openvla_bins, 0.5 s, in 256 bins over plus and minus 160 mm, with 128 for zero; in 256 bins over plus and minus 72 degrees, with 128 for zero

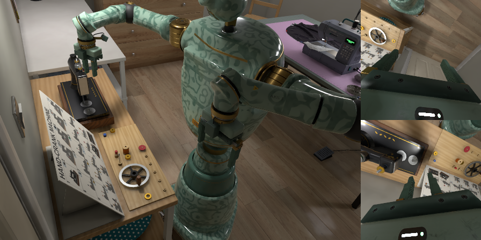R -387 -208 1209, -9 78 62, 87 36 -33, 35. L 100 84 791, -7 77 63, 64 52 -57, 110. Base. Camera 940, 7 -77 -63

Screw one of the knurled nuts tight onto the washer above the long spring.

173 205 113 130 102 106 81 128 128 128 128 128 128 255 128 128 128
